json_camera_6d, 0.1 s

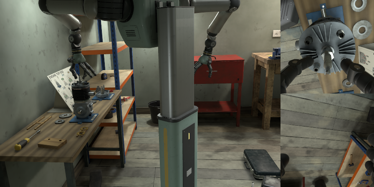R 438 -137 1870, -18 90 39, -97 -11 -21, 117, tips 0 -68 145, 23 67 147, 0 67 147, -23 67 147. L -379 -106 1624, 6 96 28, -92 -6 39, 40, tips 0 29 145, 23 -103 129, 0 -28 147, -23 -102 129. Base. Camera 596, -5 -96 -27
{"right": {"position": [0.438, -0.137, 1.870], "rotation": [0.149, 0.419, -0.896, -0.972, -0.106, -0.212], "gripper": 0.117, "thumb": [0.000, -0.068, 0.145], "index": [0.023, 0.067, 0.147], "middle": [0.000, 0.067, 0.147], "ring": [-0.023, 0.067, 0.147]}, "left": {"position": [-0.379, -0.106, 1.624], "rotation": [-0.395, 0.274, -0.877, -0.917, -0.060, 0.394], "gripper": 0.040, "thumb": [0.000, 0.029, 0.145], "index": [0.023, -0.103, 0.129], "middle": [0.000, -0.028, 0.147], "ring": [-0.023, -0.102, 0.129]}, "base": [0.000, 0.000, 0.000]}

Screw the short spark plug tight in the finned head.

{"right": {"position": [0.438, -0.137, 1.870], "rotation": [0.149, 0.419, -0.895, -0.972, -0.106, -0.212], "gripper": 0.118, "thumb": [0.000, -0.069, 0.145], "index": [0.023, 0.066, 0.147], "middle": [0.000, 0.067, 0.147], "ring": [-0.023, 0.066, 0.147]}, "left": {"position": [-0.381, -0.134, 1.608], "rotation": [-0.393, 0.303, -0.868, -0.917, -0.061, 0.394], "gripper": 0.040, "thumb": [0.000, 0.029, 0.145], "index": [0.023, -0.103, 0.129], "middle": [0.000, -0.028, 0.147], "ring": [-0.023, -0.102, 0.129]}, "base": [0.000, 0.000, 0.000]}
